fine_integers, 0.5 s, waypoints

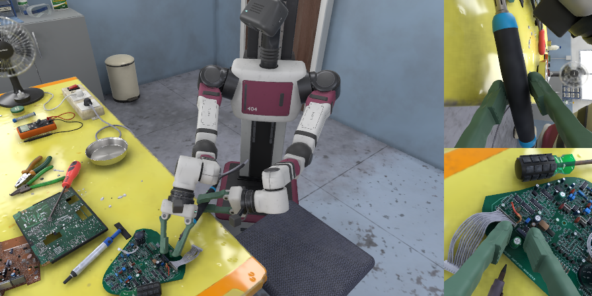R 695 -219 29, 70 -10 -71, -14 -99 0, 16. L 536 -160 42, -9 -96 -27, 11 -28 95, 23. Camera 1185 -17 703, -81 -11 -57, -13 99 -1
69528,-21868,2865,28477,-1958,11755,1633,53563,-16031,4175,18430,386,-1626,2349

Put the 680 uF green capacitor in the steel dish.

69359,-21810,2274,28484,-1960,11743,1634,53477,-16059,4242,18437,383,-1619,3
